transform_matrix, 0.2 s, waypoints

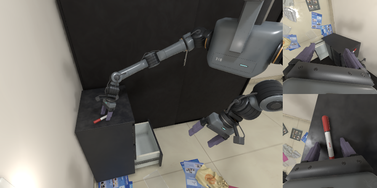R 661 -537 17, 42 -6 -91, -13 -99 1, 66. L 568 72 227, 31 -40 -86, 44 -74 50, 94. Base. Camera 1016 143 733, -59 -55 -59, -68 73 0
right matrix: 0.899 -0.131 0.418 0.661 -0.115 -0.991 -0.064 -0.537 0.423 0.009 -0.906 0.017; gripper: 0.066
left matrix: 0.842 0.440 0.312 0.568 0.536 -0.744 -0.399 0.072 0.056 0.503 -0.862 0.227; gripper: 0.094
base: 0.000 0.000 0.000

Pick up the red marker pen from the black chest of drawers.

right matrix: 0.902 -0.131 0.412 0.661 -0.113 -0.991 -0.069 -0.537 0.417 0.016 -0.909 0.016; gripper: 0.026
left matrix: 0.842 0.440 0.312 0.568 0.536 -0.744 -0.399 0.072 0.056 0.503 -0.863 0.226
